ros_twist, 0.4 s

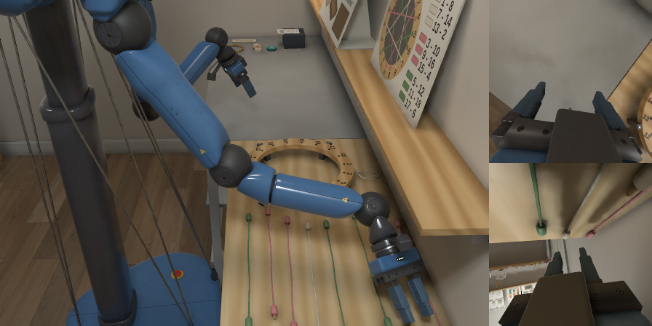R 613 -581 818, 21 -77 -60, 96 27 0, 34. L 388 403 904, 42 20 -89, 37 -93 -3, 94. Base. Camera 215 -1175 1578, 9 84 -53, 99 -12 -2

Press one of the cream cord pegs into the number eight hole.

right_twist: {linear: {x: -0.003, y: 0.001, z: -0.062}, angular: {x: 0.02, y: 0.01, z: -0.25}}
right_gripper: {position: 0.031}
left_twist: {linear: {x: 0.000, y: 0.000, z: 0.000}, angular: {x: 0.00, y: 0.00, z: 0.00}}
left_gripper: {position: 0.094}
cmd_vel: {linear: {x: 0.000, y: 0.000}, angular: {z: 0.000}}
